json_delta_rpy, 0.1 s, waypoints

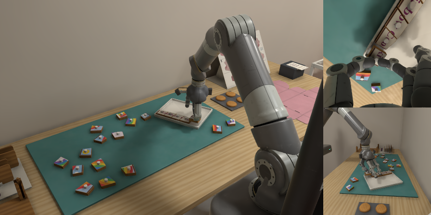R 643 -234 66, 6 -4 -100, 82 -57 8, 5, tips 0 -17 158, 30 97 176, 0 11 160, -30 107 171. Base. Camera -216 596 806, 70 -51 -51, -59 -81 0

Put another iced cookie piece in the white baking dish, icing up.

{"arm": {"position": {"x": 0.3, "y": 0.2, "z": -13.3}, "rotation": {"roll": 0.2, "pitch": -0.1, "yaw": 0.3}, "grip": 0.00, "thumb": {"thumb_x": 0.0, "thumb_y": 5.0, "thumb_z": -3.0}, "index": {"index_x": 0.0, "index_y": -2.1, "index_z": 1.0}, "middle": {"middle_x": 0.0, "middle_y": -7.3, "middle_z": -3.7}, "ring": {"ring_x": 0.0, "ring_y": -0.4, "ring_z": 0.2}}}
